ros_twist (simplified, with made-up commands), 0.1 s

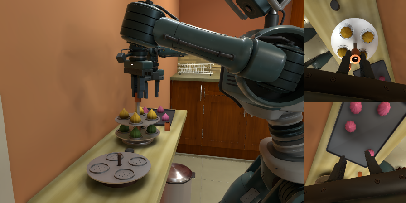R 464 -255 982, -1 1 -100, -71 -70 0, 46. L 448 3 1034, 2 -1 -100, 82 -58 2, 22. Base. Camera 188 800 1188, 24 -95 -21, -97 -25 1

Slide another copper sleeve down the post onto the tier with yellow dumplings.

right_twist: {linear: {x: 0.000, y: 0.000, z: 0.000}, angular: {x: 0.00, y: 0.00, z: 0.00}}
right_gripper: {position: 0.046}
left_twist: {linear: {x: 0.003, y: 0.001, z: -0.132}, angular: {x: 0.00, y: 0.00, z: 0.00}}
left_gripper: {position: 0.019}
cmd_vel: {linear: {x: 0.000, y: 0.000}, angular: {z: 0.00}}
